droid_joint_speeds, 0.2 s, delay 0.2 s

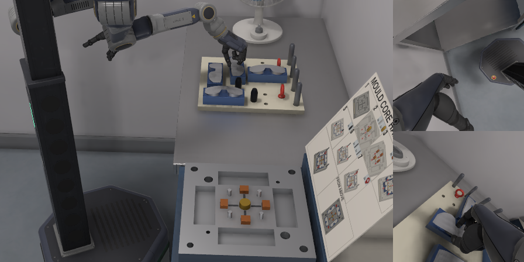R joints -70 48 72 72 -65 -58 33, 550 -14 67, 1 0 -100, 92 -38 1, 8, tips 15 29 124, 16 60 125, 6 44 70, -10 41 62, -21 39 56. L joints -11 -41 13 135 -1 -100 -1, 116 258 63, -67 14 -73, -75 -9 66, 96, tips 15 12 123, 21 -106 124, 4 -106 125, -13 -107 122, -28 -104 102. Torso joints 689. Base. Camera -243 -1524 1087, 31 72 -62, 92 -39 1

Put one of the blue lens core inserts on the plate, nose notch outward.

[-0.06, 0.21, 0.00, 0.23, -0.09, -0.19, -0.22, 1.00, 0.000, 0.000, 0.000, 0.000, 0.000, 0.000, 0.000, 0.001, -0.008, 0.000, 0.004, -0.007, -0.001, 0.006, -0.009, 0.00, -0.02, 0.00, 0.00, 0.00, 0.02, 0.00, 0.00, 0.000, 0.000, 0.000, 0.000, 0.000, 0.000, 0.000, 0.000, 0.000, 0.000, 0.000, 0.000, 0.000, 0.000, 0.000, 0.002, 0.000, 0.000, 0.00]
